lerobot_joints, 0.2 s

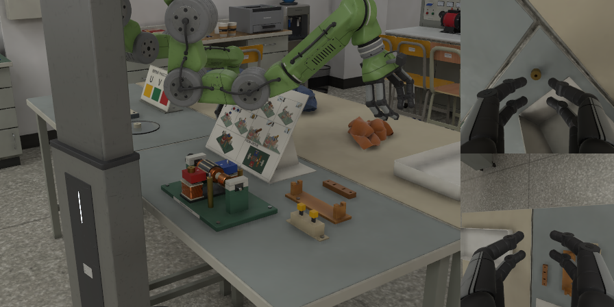R joints 55 -7 83 57 128 137 -95, 374 -614 1122, 25 -35 -90, -94 15 -32, 41, tips 19 -29 147, 18 29 147, -18 29 147, -18 -29 147. L joints 6 42 32 6 38 -107 147, 618 236 859, -15 -9 -99, 49 -87 0, 34, tips 18 25 146, 18 -25 146, -18 -24 146, -18 25 146. Torso joints 753. Base. Camera -820 -1282 1488, 65 68 -34, 72 -69 -2
{"right_j1.pos": 55.2, "right_j2.pos": -7.1, "right_j3.pos": 83.0, "right_j4.pos": 57.5, "right_j5.pos": 128.4, "right_j6.pos": 137.3, "right_j7.pos": -95.0, "right_grip.pos": 33, "right_thumb_x.pos": 18.5, "right_thumb_y.pos": -28.7, "right_thumb_z.pos": 146.5, "right_index_x.pos": 18.4, "right_index_y.pos": 28.6, "right_index_z.pos": 146.5, "right_middle_x.pos": -18.4, "right_middle_y.pos": 28.7, "right_middle_z.pos": 146.5, "right_ring_x.pos": -18.4, "right_ring_y.pos": -28.8, "right_ring_z.pos": 146.6, "left_j1.pos": 6.1, "left_j2.pos": 41.5, "left_j3.pos": 31.7, "left_j4.pos": 6.3, "left_j5.pos": 38.3, "left_j6.pos": -107.4, "left_j7.pos": 146.9, "left_grip.pos": 27, "left_thumb_x.pos": 18.3, "left_thumb_y.pos": 24.8, "left_thumb_z.pos": 146.4, "left_index_x.pos": 18.4, "left_index_y.pos": -24.8, "left_index_z.pos": 146.4, "left_middle_x.pos": -18.4, "left_middle_y.pos": -24.4, "left_middle_z.pos": 146.1, "left_ring_x.pos": -18.4, "left_ring_y.pos": 24.5, "left_ring_z.pos": 146.3, "t1.pos": 752.6, "forward.pos": 0.0, "left.pos": 0.0, "turn_left.pos": 0.0}

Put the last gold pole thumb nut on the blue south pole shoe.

{"right_j1.pos": 55.2, "right_j2.pos": -7.1, "right_j3.pos": 84.5, "right_j4.pos": 56.0, "right_j5.pos": 128.4, "right_j6.pos": 137.4, "right_j7.pos": -95.1, "right_grip.pos": 33, "right_thumb_x.pos": 18.5, "right_thumb_y.pos": -28.0, "right_thumb_z.pos": 146.5, "right_index_x.pos": 18.4, "right_index_y.pos": 29.0, "right_index_z.pos": 146.6, "right_middle_x.pos": -18.4, "right_middle_y.pos": 28.9, "right_middle_z.pos": 146.6, "right_ring_x.pos": -18.4, "right_ring_y.pos": -29.1, "right_ring_z.pos": 146.7, "left_j1.pos": 6.2, "left_j2.pos": 40.4, "left_j3.pos": 31.4, "left_j4.pos": 8.2, "left_j5.pos": 38.6, "left_j6.pos": -107.9, "left_j7.pos": 147.1, "left_grip.pos": 26, "left_thumb_x.pos": 18.1, "left_thumb_y.pos": 24.6, "left_thumb_z.pos": 146.4, "left_index_x.pos": 18.4, "left_index_y.pos": -24.9, "left_index_z.pos": 146.4, "left_middle_x.pos": -18.4, "left_middle_y.pos": -24.2, "left_middle_z.pos": 145.9, "left_ring_x.pos": -18.4, "left_ring_y.pos": 24.4, "left_ring_z.pos": 146.1, "t1.pos": 748.1, "forward.pos": 0.0, "left.pos": 0.0, "turn_left.pos": 0.0}
